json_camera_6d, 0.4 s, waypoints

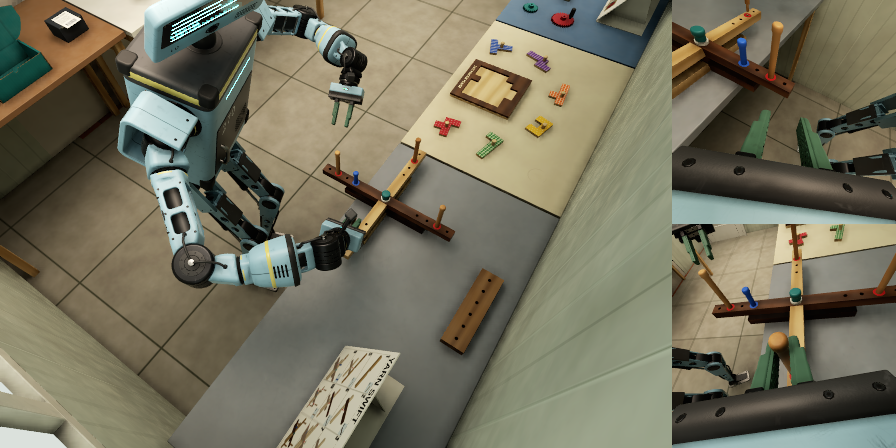R 51 -7 1240, 36 -37 86, 91 34 -24, 14. L 15 -343 1472, -21 97 8, -96 -22 17, 34. Base. Camera 1240, -4 -50 -86
{"right": {"position": [0.051, -0.007, 1.240], "rotation": [0.205, -0.865, -0.457, 0.910, 0.340, -0.235], "gripper": 0.014}, "left": {"position": [0.015, -0.343, 1.472], "rotation": [-0.187, 0.040, -0.981, -0.959, -0.225, 0.174], "gripper": 0.034}, "base": [0.000, 0.000, 0.000]}

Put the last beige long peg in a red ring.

{"right": {"position": [0.052, -0.003, 1.242], "rotation": [0.206, -0.866, -0.456, 0.909, 0.342, -0.238], "gripper": 0.012}, "left": {"position": [0.015, -0.343, 1.472], "rotation": [-0.188, 0.040, -0.981, -0.959, -0.223, 0.175], "gripper": 0.034}, "base": [0.000, 0.000, 0.000]}
